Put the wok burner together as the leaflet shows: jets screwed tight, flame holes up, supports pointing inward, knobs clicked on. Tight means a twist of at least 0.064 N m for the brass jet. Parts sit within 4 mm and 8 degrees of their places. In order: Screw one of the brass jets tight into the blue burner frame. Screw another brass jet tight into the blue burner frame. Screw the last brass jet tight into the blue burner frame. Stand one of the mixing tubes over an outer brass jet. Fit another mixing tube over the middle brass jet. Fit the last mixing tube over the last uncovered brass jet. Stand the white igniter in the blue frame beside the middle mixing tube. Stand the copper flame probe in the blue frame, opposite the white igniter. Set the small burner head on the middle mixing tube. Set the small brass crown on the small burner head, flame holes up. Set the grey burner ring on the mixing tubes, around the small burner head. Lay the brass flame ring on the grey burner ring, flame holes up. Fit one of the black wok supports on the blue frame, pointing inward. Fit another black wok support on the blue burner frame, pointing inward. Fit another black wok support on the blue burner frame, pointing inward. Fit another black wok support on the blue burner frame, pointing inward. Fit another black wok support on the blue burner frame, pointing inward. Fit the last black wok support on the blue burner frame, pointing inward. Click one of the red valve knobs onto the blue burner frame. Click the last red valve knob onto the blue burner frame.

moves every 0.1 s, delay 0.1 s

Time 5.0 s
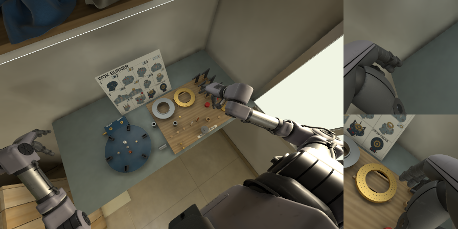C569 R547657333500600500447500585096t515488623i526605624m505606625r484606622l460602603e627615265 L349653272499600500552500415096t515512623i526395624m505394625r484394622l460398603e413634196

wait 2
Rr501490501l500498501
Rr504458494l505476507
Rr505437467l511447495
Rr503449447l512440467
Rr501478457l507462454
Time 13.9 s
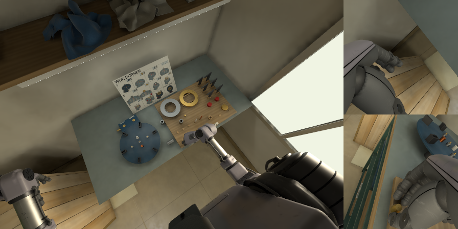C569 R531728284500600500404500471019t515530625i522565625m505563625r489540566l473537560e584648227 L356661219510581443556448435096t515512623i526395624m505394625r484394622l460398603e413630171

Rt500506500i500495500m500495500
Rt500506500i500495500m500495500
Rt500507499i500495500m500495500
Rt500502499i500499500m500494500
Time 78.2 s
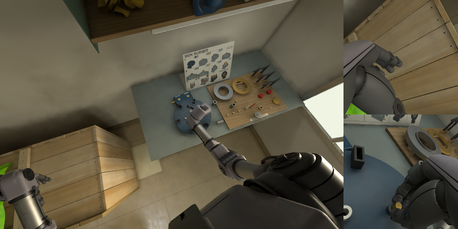C569 R554721341500600499575501567004t514536624i521558625m505552624r488543556l472540551e566654249 L354664221510581443555448435096t515512623i526395624m505394625r484394622l460398603e411633173

R499499502501555499500
R499499502500555500500
R500499502499555500500
R500499502499554499500
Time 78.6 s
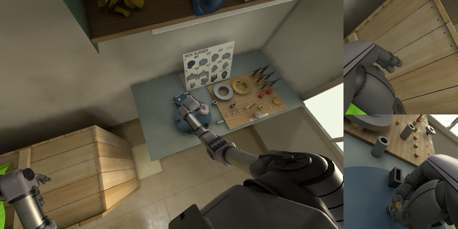C569 R554721341499600500600501495004t515536624i521558625m505552624r488543556l472540551e553650265 L354664221510581443555448435096t515512623i526395624m505394625r484394622l460398603e411633173

R500499502499555499500
R501499501500550500500
R501499501500530500500
R501499500499512500500
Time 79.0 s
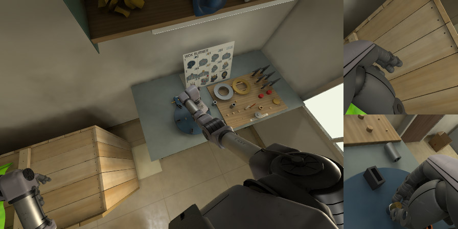C569 R554721341500600501572500430004t515536624i521558625m505552624r488543556l472540551e547640285 L354664221510581443555448435096t515512623i526395624m505394625r484394622l460398603e411633173

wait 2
Rt502510497i499493497
Rt501503499i500498499m500499500
Rt500499500i500501500m500501500
hold
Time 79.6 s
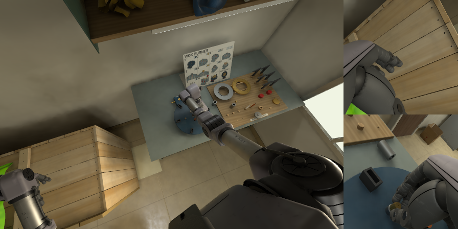C569 R554721341500600499569500427007t514534624i522559625m505552624r488543556l472540551e547638288 L354664221510581443555448435096t515512623i526395624m505394625r484394622l460398603e411633173

Ri500501500m500502500
R501500501t501500500i500501500m500502500
Rt501497500i500504500m500505500
Rt501494500i501505500m500511501r500499503l500499503
Rt500494500m500513501r500499505l500499504
Rt500498500m500509501r500499505l500499505
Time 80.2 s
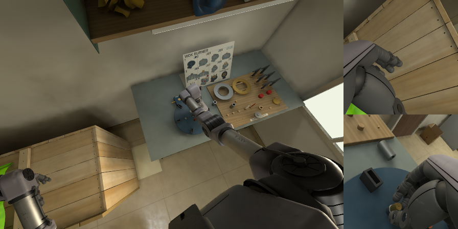C569 R554721342500600499569500427014t515531624i522563625m505558624r488542556l472540551e547638288 L354664221510581443555448435096t515512623i526395624m505394625r484394622l460398603e411633173

R499500500500495500500m500502501r500499506l500499505
R500500500500476500500r500499505l500499504
R500501500500457500500r500499504l500499503
R499502498500448500500
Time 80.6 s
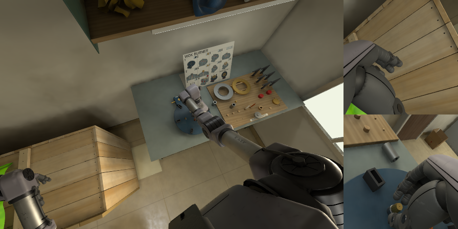C569 R554721342500600500578500437021t515529624i522565625m505565625r489541564l473538558e547640285 L354664221510582443555448435096t515512623i526395624m505394625r484394622l460398603e411633173

R499500500501447500500r500500501
R499500500501446500500
R500501499500446500500
R499501499500445500500
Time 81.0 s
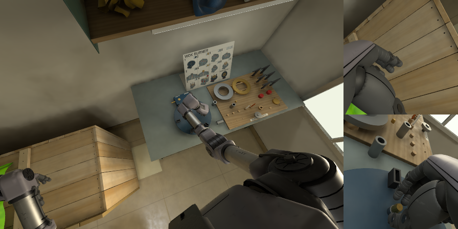C569 R554721342500600499600500508021t515529624i522565625m505565625r489540566l473537559e553650266 L354664221510581443555448435096t515512623i526395624m505394625r484394622l460398603e411633173

R499500500501445500500
R500500499501446501500
R500500499501446501500
R500499499501446501500
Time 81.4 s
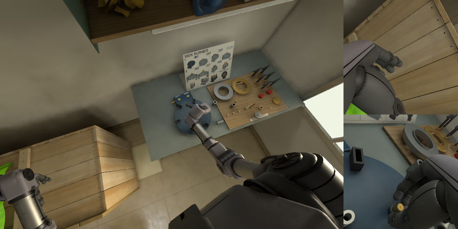C569 R553721342501600498565501576021t515529624i522565625m505565625r489540566l473537559e566654249 L354664221510581443555448435096t515512623i526395624m505394625r484394622l460398603e411633173

R499499500501446501500
R500499500501447501500
R501499500500449501500
R500499500500449501500
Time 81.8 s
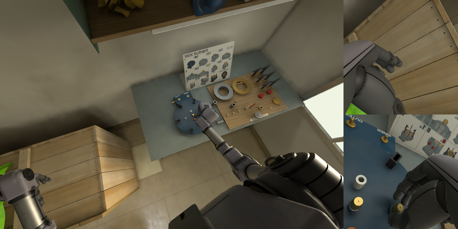C569 R553721341501600499493501600021t515529624i522565625m505565625r489540566l473537559e582652244 L354664221510581443555448435096t515512623i526395624m505394625r484394622l460398603e411633173

R500499500500448502500
R500500500500448502500
R500499500499448501500
R500499500499448501500
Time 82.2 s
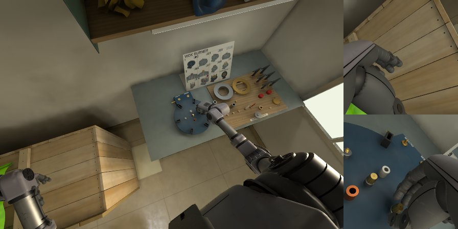C569 R553722341502600500428501569021t515529624i522565625m505565625r489540566l473537559e596646253 L354664221510581443555448435096t515512623i526395624m505394625r484394622l460398603e411633173

R500498500499447502500
R500498501499446502500
R500498501499445501500t500501500i500499500m500499500
R499499500498445500500t500505500i500495500m500495500
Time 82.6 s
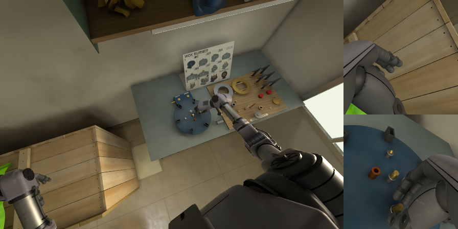C569 R554721341501600501400501491021t515529624i522565625m505564625r489540566l473537559e590641276 L354664221510581443555448435096t515512623i526395624m505394625r484394622l460398603e411633173

R499499500498445500500m500495500
R499499500498446500500t500505500i499495500m500495500
R499499500499447500500t500505500i499495500m500495500
R499499499499463499500t500499500i499495500m500495500
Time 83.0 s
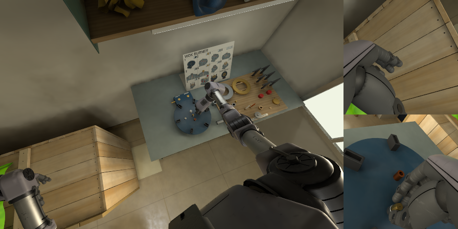C569 R554722341500600501429500430011t515533625i522560625m505559625r489540566l473537559e573638290 L354664221509581443555448435096t515512623i526395624m505394625r484394622l460398603e411633173

R499499498499483499500i500499500m500494500
R500500498499496499500m500494499
R500500500t500507498i500496499m500499499
Rt501513497i500494498m500499498r500500498l500500498
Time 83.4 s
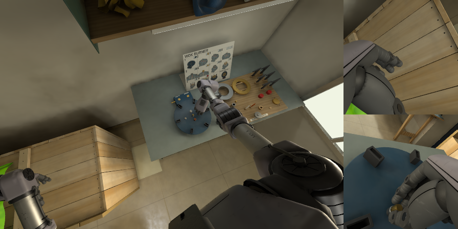C569 R554721341500600500455500410009t515532625i521557626m505554626r489540566l473537559e563634296 L354664221510581443555448435096t515512623i526395624m505394625r484394622l460398603e411633173

Rt500510498i500495499m500500499r500500497
Rt501510497m500497498l500500497
Rt501511497i500495498m500496498r500500497
R499500499500501500500i500494498r500500497l500500498
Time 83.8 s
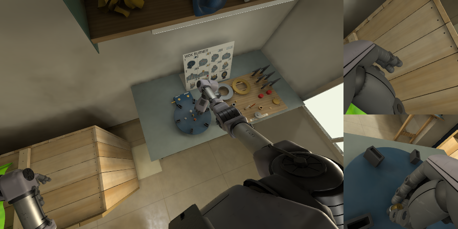C569 R554721341500600500455500411006t515534625i521556626m505555625r489540563l473537557e562633296 L354664221510581443555448435096t515512623i526395624m505394625r484394622l460398603e411633173

R499501499500517500500l500500498
R500501500500538500500t502512496r500500497l500500498
R500500499500551500500t502514495i499493497l500501498
R500500499500553500500t502515495i499492497m500495498r500501497l500501498
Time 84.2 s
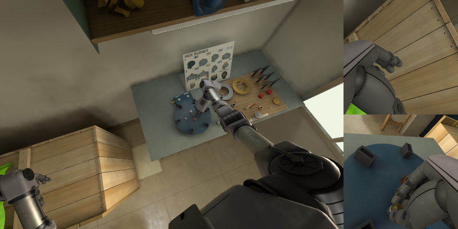C569 R554722341501600500434500425005t515535624i521556626m505554625r489540560l473537554e570637292 L354664221510582443555448435096t515512623i526395624m505394625r484394622l460398603e411633173

R499500499501554501500l500501498
R499500500501556501500r500501498l500501498
R499500500501556501500r500501499
R499500500501554501500r500501499l500501499
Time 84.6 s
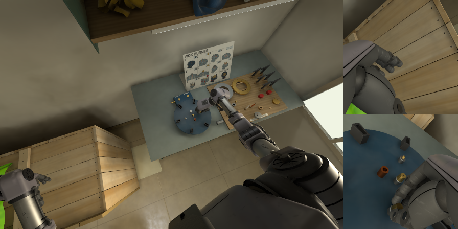C569 R554721341502600499400502502005t515535624i521556625m505554625r488542557l473539552e594642269 L354664221510582443555448435096t515512623i526395624m505394625r484394622l460398603e411633173

R499500499501554501500
R499500500501553501500
R499500500502552500500
R499500500502551500500
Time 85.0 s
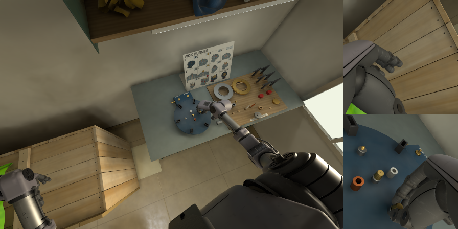C569 R554721341501600498423502564005t515535624i521556626m505554625r488542556l472540551e597645256 L354664221510582443555448435096t515512623i526395624m505394625r484394622l460398603e411633173

R499500500501552500500
R499500500501552499500
R499500500501552499500
R499500500501554499500
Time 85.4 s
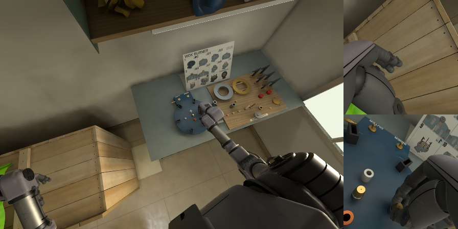C569 R554721341500600498486502599005t515536624i521556626m505554625r488542556l472540551e585651245 L354664221510581443555448435096t515512623i526395624m505394625r484394622l460398603e411633173

R499500501501555499500
R499500501500554498500
R500500501500553498500
R500500500500554499500
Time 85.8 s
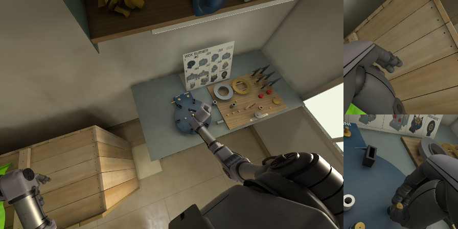C569 R554722342499600499559501581005t515536624i521556626m505555625r488542556l472540551e568654247 L354664221510581443555448435096t515512623i526395624m505394625r484394622l460398603e411633173

R500500500500554499500
R500500500499555499500
R500499500499554499500
R500499500499555499500t503514495i499491496r500501500l500501500
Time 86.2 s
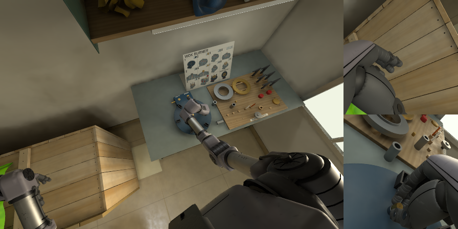C569 R554722342499600500599501516005t515536624i521556626m505554625r488542556l472540551e554651263 L354664221510581443555448435096t515512623i526395624m505394625r484394622l460398603e411633173

R500500500499554499500
R501499500499554500500
R500498499499543500500
R500499499499523500500
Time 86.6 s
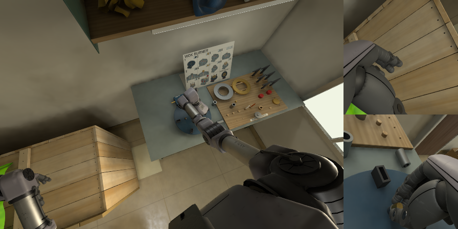C569 R554722342500600501582501443004t516536624i521556625m505554625r488543556l472541551e548642283 L354664221510581443555448435096t515512623i526395624m505394625r484394622l460398603e411633173

hold
Rt501509498i499493498m500497499
R500499500499500500500t500510497
Rt500512496i499491497m500497498
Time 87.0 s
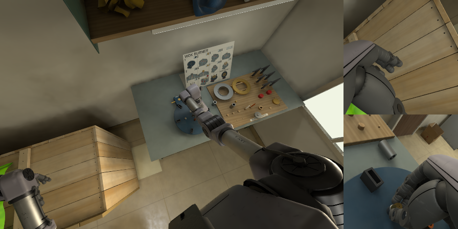C569 R554722341500600500569500427005t516535624i521556625m505554625r488543556l472541551e547638288 L354664221510581443555448435096t515512623i526395624m505394625r484394622l460398603e411633173

Rt500511497i499493498m500498499
Rt501510497
Rt500505499i500496499m500499500
Rt500500499i500500499m500499500
Rt500499500m500500499
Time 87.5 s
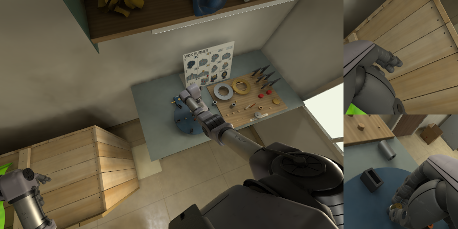C569 R554721342500600500569500427006t516535625i521557626m505554625r488543556l472541551e547638289 L354664221510581443555448435096t515512623i526395624m505394625r484394622l460398603e411633173

Ri500501500m500501500
Rt500499500i500501500
Ri500501500m500502500
Rt500496500i500505500m500506500
Rt500495500i501508500m500510500r500498504l500498504
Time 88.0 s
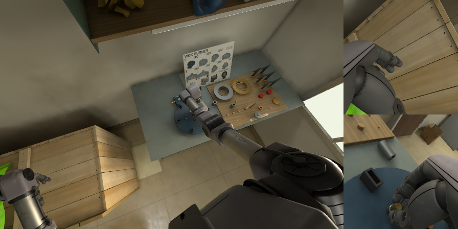C569 R554721341500600499569500427010t516532625i521559626m505556625r488543556l472541551e547638289 L354664221510581443555448435096t515512623i526395624m505394625r484394622l460398603e411633173

Rt500497500i501506500m500507500r500499505l500499504
Ri500502500r500499505l500499504
Rr500499505l500499504
Rt499501500r500499505l500499504
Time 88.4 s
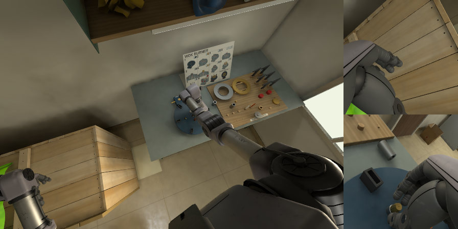C569 R554721341500600500569500427021t516529625i522565626m505564625r488542561l473539555e547638288 L354664221510581443555448435096t515512623i526395624m505394625r484394622l460398603e411633173

R500500500500488500500r500499504l500499503
R500500500500468500500r500499502
R500501499500453500500
R499501499500447500500
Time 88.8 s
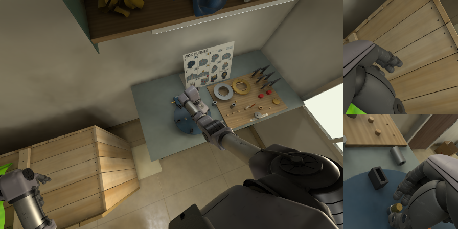C569 R554721342500600499587500450020t515530625i522565626m505564625r489540566l473538559e547641283 L354664221510581443555448435096t515512623i526395624m505394625r484394622l460398603e411633173

R500501500501445500500
R500501500501446500500
R500500500501445500500
R499500500501446500500
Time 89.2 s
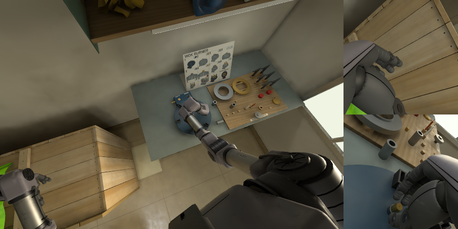C569 R554721342500600499594500534020t515530625i522565626m505564625r489540566l473538559e556652259 L354664221510581443555448435096t515512623i526395624m505394625r484394622l460398603e411633173

R499500499501445500500
R500500499501445501500
R500500500501446501500
R500500500500447501500
